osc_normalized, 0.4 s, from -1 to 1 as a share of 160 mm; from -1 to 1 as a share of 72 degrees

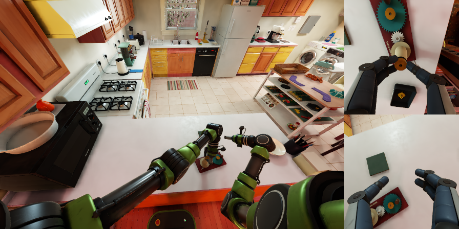R 545 -451 1103, 57 -12 -82, -24 -97 -2, 56, tips 0 -37 145, 12 37 147, -12 36 147. L 445 -261 1039, -1 0 -100, -99 11 1, 15, tips 0 17 144, 12 -16 146, -12 -15 146. Base. Camera 131 7 1808, 69 -5 -72, -6 -100 1

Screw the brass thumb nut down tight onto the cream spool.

[0.000, 0.000, 0.000, 0.000, 0.000, 0.000, 0.11, 0.000, 0.000, 0.000, 0.000, 0.000, 0.000, 0.000, 0.000, 0.000, 0.007, -0.002, -0.002, -0.001, -0.006, 0.361, 0.67, 0.000, 0.085, 0.025, 0.000, -0.073, 0.020, 0.000, -0.079, 0.022, 0.000, 0.000, 0.000]
